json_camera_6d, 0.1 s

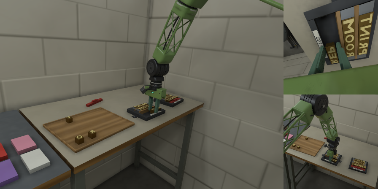R 62 92 964, -8 95 30, -73 -26 63, 32. Base. Camera 395, 8 -95 -30
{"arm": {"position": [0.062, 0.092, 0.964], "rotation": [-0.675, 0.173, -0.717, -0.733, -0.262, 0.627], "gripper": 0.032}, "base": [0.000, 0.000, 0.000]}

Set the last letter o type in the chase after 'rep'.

{"arm": {"position": [0.063, 0.092, 0.964], "rotation": [-0.676, 0.175, -0.716, -0.733, -0.263, 0.627], "gripper": 0.039}, "base": [0.000, 0.000, 0.000]}
